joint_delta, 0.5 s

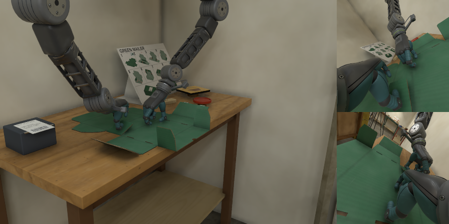R joints -12 35 -71 85 13 -12 -17, 53 -69 -1, -1 0 -100, 18 98 0, 25, tips 18 20 107, 16 75 108, 6 44 74, -10 40 66. L joints -5 36 -77 76 24 22 -15, 120 45 26, 16 -39 -91, -33 85 -42, 26, tips 19 -18 107, 16 -75 108, 6 -44 74, -10 -40 66. Torso joints 735. Base. Camera -665 870 419, 55 -78 -30, -82 -57 1

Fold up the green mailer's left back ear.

R598613406569588567506501t500499500i500501500m500500500r500500500 L433532562591513415443501t499501501i500500500m500500500r500500500 B500500500
